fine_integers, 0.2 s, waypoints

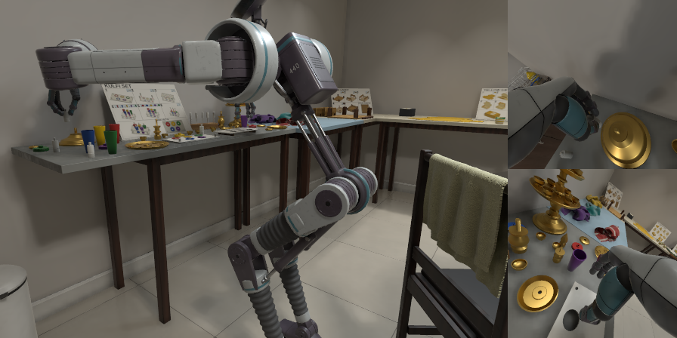R 632 -494 913, 0 -2 -100, -1 -100 2, 82, tips 21 7 153, 34 108 155, 9 110 155. L 904 350 963, 1 2 -100, -60 -80 -2, 9, tips 22 -45 152, 34 -73 154, 8 -76 154. Base. Camera -550 932 1047, 60 -77 -24, -79 -61 0
63173,-49416,91324,31237,-233,-23,8166,2126,705,15346,3363,10844,15486,869,10980,15450,90377,34960,96298,-29597,9948,-117,886,2199,-4488,15183,3382,-7257,15364,827,-7572,15379,0,0,0

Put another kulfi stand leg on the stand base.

63173,-49445,91312,31229,-233,-18,8173,2114,703,15344,3366,10862,15486,873,10958,15448,86925,30175,96198,-29121,11371,-5,0,2390,-6729,14308,3168,-6074,14966,819,-6171,14780,-1,8,0
